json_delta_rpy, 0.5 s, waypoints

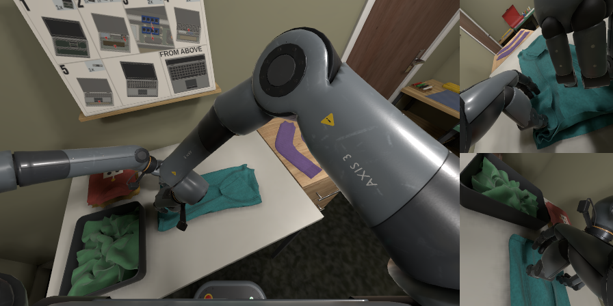R 377 200 53, 9 -2 -100, 20 98 0, 36, tips 17 20 124, 26 73 125, 6 73 125, -15 73 121. L 501 223 20, 1 -2 -100, -29 96 -2, 48, tips 18 -14 123, 26 -78 124, 6 -78 124, -15 -72 121. Base. Head 0 49. Camera 128 0 639, 66 0 -75, 0 -100 0

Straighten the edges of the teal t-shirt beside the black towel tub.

{"right": {"position": {"x": -9.6, "y": 7.3, "z": 2.0}, "rotation": {"roll": -0.7, "pitch": 3.4, "yaw": -15.0}, "grip": 0.38, "thumb": {"thumb_x": -0.2, "thumb_y": -0.3, "thumb_z": 0.0}, "index": {"index_x": 0.0, "index_y": 0.5, "index_z": -0.8}, "middle": {"middle_x": 0.0, "middle_y": 0.1, "middle_z": 0.2}, "ring": {"ring_x": 0.0, "ring_y": -0.6, "ring_z": -0.1}}, "left": {"position": {"x": 0.1, "y": 0.4, "z": -1.1}, "rotation": {"roll": -0.1, "pitch": 0.0, "yaw": 0.0}, "grip": 0.49, "thumb": {"thumb_x": -0.4, "thumb_y": -0.3, "thumb_z": 0.0}, "index": {"index_x": 0.2, "index_y": 0.2, "index_z": 0.0}, "middle": {"middle_x": 0.0, "middle_y": 0.6, "middle_z": 0.0}, "ring": {"ring_x": 0.0, "ring_y": 0.5, "ring_z": 0.1}}}
